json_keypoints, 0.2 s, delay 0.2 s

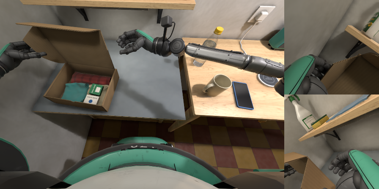R 503 85 244, -22 93 -31, 97 25 7, 42, tips 15 19 124, 21 76 125, 4 75 125, -12 76 122, -28 78 109. L 513 440 221, 57 -73 -36, -79 -61 -1, 50, tips 15 -14 124, 21 -79 126, 4 -80 126, -12 -80 121, -27 -82 110. Base. Head 0 55. Camera 127 0 546, 46 0 -89, 0 -100 0
{"right": {"points": [528.7, -26.4, 281.4, 473.1, 77.2, 242.4, 532.6, 92.4, 246.5], "thumb": [15.4, 18.7, 124.0], "index": [21.1, 75.6, 125.3], "middle": [3.8, 75.0, 125.4], "ring": [-12.2, 75.8, 121.9], "little": [-27.7, 77.7, 108.9]}, "left": {"points": [444.3, 528.4, 264.6, 485.3, 418.7, 220.7, 540.7, 461.7, 221.2], "thumb": [15.1, -14.3, 124.4], "index": [21.2, -79.4, 125.7], "middle": [4.3, -79.5, 125.5], "ring": [-12.4, -80.3, 121.2], "little": [-27.4, -82.1, 109.5]}, "base": [0.0, 0.0, 0.000], "head": [0.001, 0.959]}

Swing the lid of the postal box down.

{"right": {"points": [535.3, -5.8, 283.9, 482.3, 101.1, 250.8, 542.8, 113.9, 252.8], "thumb": [15.5, 18.5, 124.0], "ring": [-12.1, 75.9, 121.9], "little": [-27.7, 77.8, 108.9]}, "left": {"points": [444.2, 528.4, 264.6, 485.3, 418.9, 220.7, 540.3, 461.5, 221.2], "thumb": [15.1, -15.2, 124.5], "index": [21.2, -78.4, 124.7], "middle": [4.4, -79.6, 125.5], "ring": [-12.5, -80.8, 121.2], "little": [-27.5, -82.0, 109.6]}}
